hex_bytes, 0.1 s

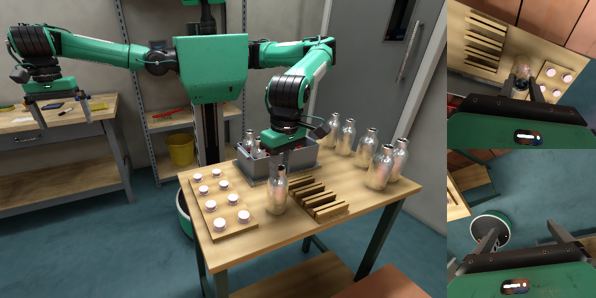R -469 209 584, 0 100 0, -96 0 -28, 110. L 138 325 468, 0 100 -1, -86 0 -52, 32. Base. Camera 466, -2 48 88, 100 4 0

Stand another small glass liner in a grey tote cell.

8008008008008008000008017FF78E800800800FF2800800800
